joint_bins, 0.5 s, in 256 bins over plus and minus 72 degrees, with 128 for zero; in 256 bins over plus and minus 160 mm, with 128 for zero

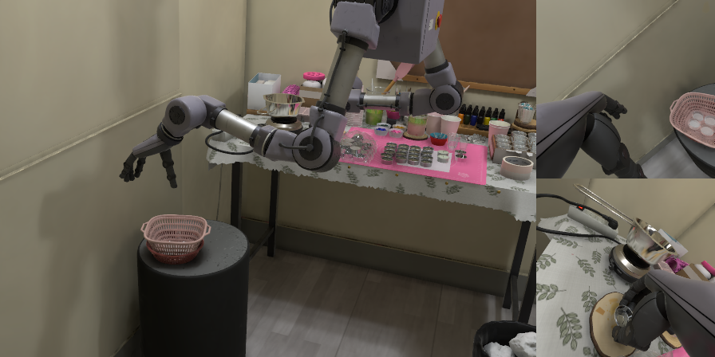R joints -32 9 118 -15 -55 40, 296 -352 764, 0 0 -100, 89 -46 0, 31, tips 15 23 124, 22 68 126, 5 69 125, -12 43 55, -28 40 50. L joints 0 23 104 20 -66 6, 487 386 829, 0 0 -100, -100 0 0, 96, tips 15 12 123, 26 -105 124, 5 -106 125, -16 -106 122, -40 -102 103. Torso joints 471. Base. Camera -324 1549 1421, 36 -85 -38, -91 -41 5

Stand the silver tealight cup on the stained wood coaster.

128 128 128 128 128 128 90 128 119 130 128 135 129 128 132 129 128 128 128 128 128 128 128 128 128 128 128 128 255 128 128 128 128 128 128 128 128 128 128 128 128 128 128 128 128 128 128 128
